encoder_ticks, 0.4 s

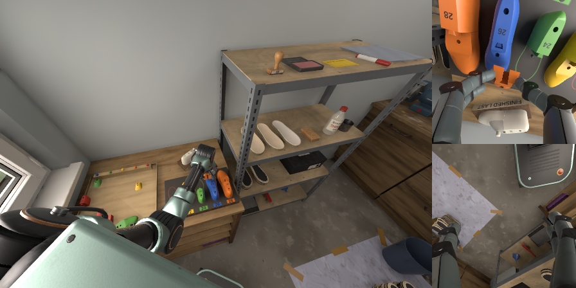R joints -45 8 132 0 -86 -75, 182 -281 937, 1 -10 -100, 15 98 -10, 126, tips 0 -75 146, 12 74 147, -12 74 147. L joints 18 -3 80 -7 -89 -42, 550 237 953, 15 8 -99, -73 68 -6, 36, tips 0 25 145, 12 -21 146, -12 -36 146. Torso joints 917. Base. Camera 128 28 1680, 65 24 -72, 35 -94 0
1535,2144,3545,2051,1068,1189,126,0,-75,146,12,74,147,-12,74,147,2249,2019,2961,1969,1036,1565,36,0,25,145,12,-21,146,-12,-36,146,917,0,0,2048

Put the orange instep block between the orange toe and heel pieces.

1536,2143,3544,2050,1067,1188,126,0,-75,146,12,74,147,-12,74,147,2134,2164,3062,2032,1152,1564,36,0,25,146,12,-21,147,-12,-36,146,917,0,0,2048
